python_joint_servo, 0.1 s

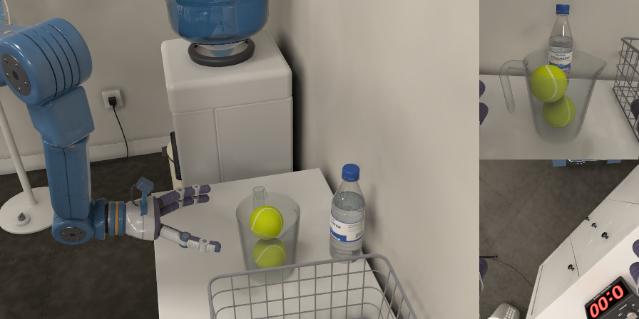R joints 161 0 86 0 -73 -90, 547 -225 442, 0 0 -100, 0 100 0, 126, tips 0 -75 146, 12 74 147, -12 74 147. L joints 108 -3 123 47 88 102, 514 376 149, 69 69 -21, 71 -71 0, 126, tips 0 75 145, 12 -74 147, -12 -74 147. Torso joints 787. Camera 1034 -193 814, -50 65 -57, 82 57 -6
right.servo_j([2.803, 0.001, 1.505, -0.001, -1.282, -1.571])
right.gripper.move(0.126)
right.move_thumb(0.000, -0.075, 0.146)
right.move_index(0.012, 0.074, 0.147)
right.move_middle(-0.012, 0.074, 0.147)
left.servo_j([1.878, -0.059, 2.142, 0.813, 1.543, 1.788])
left.gripper.move(0.126)
left.move_thumb(0.000, 0.075, 0.145)
left.move_index(0.012, -0.074, 0.147)
left.move_middle(-0.012, -0.074, 0.147)
torso.move(0.787)

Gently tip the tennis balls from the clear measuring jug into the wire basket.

right.servo_j([2.801, 0.000, 1.503, 0.000, -1.283, -1.571])
left.servo_j([1.812, -0.027, 2.050, 0.799, 1.534, 1.762])
